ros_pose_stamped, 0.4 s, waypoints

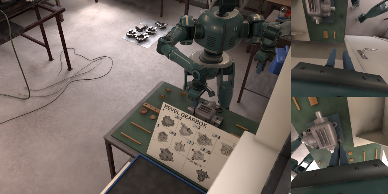R 581 -206 1084, -1 -1 -100, 80 -60 0, 5. L 522 99 1258, 0 0 -100, -70 71 0, 22. Base. Camera 1645 -454 2157, -72 -1 -69, 0 100 -1
right_pose: {position: {x: 0.5808, y: -0.2065, z: 1.0837}, orientation: {x: 0.896, y: 0.445, z: -0.004, w: 0.002}}
right_gripper: {position: 0.0055}
left_pose: {position: {x: 0.5224, y: 0.0988, z: 1.2584}, orientation: {x: -0.378, y: 0.926, z: 0.000, w: 0.003}}
left_gripper: {position: 0.0218}
base: {forward: 0.0000, left: 0.0000, turn_left: 0.000}

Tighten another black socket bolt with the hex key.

right_pose: {position: {x: 0.5783, y: -0.2061, z: 1.0813}, orientation: {x: 0.894, y: 0.448, z: -0.004, w: 0.002}}
right_gripper: {position: 0.0000}
left_pose: {position: {x: 0.5229, y: 0.0985, z: 1.2584}, orientation: {x: -0.375, y: 0.927, z: -0.003, w: 0.002}}
base: {forward: 0.0006, left: -0.0003, turn_left: 0.000}
